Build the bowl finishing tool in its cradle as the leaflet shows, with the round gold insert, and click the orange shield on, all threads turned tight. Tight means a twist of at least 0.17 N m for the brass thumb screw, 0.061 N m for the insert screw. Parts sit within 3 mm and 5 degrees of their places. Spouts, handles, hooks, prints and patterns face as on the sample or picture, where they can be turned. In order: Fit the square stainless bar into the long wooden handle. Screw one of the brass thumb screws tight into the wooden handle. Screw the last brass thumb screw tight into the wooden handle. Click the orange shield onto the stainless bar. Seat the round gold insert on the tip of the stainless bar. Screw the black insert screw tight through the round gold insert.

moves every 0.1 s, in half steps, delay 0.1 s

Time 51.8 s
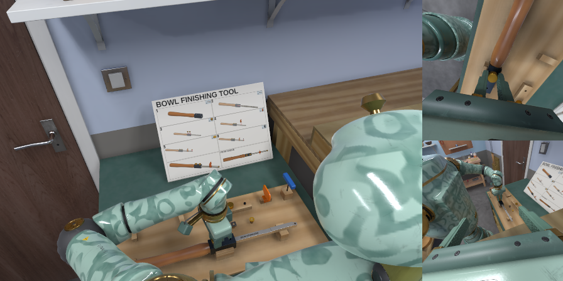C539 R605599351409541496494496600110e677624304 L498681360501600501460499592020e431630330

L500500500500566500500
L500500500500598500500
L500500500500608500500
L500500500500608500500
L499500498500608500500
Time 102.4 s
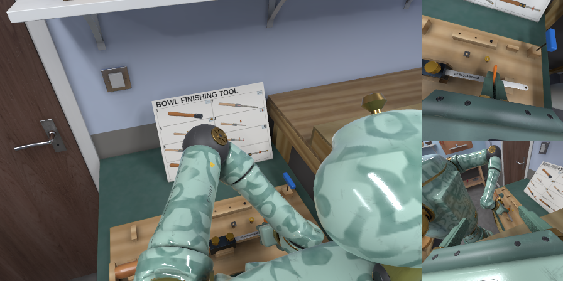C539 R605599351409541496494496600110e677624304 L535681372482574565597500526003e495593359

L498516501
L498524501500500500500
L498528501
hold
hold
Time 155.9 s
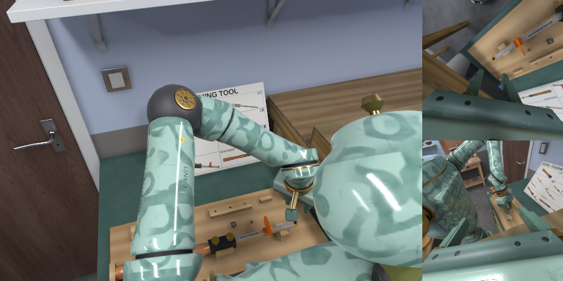C539 R605599351409541496494496600110e677624304 L554660372518595524419501559040e483568353

done
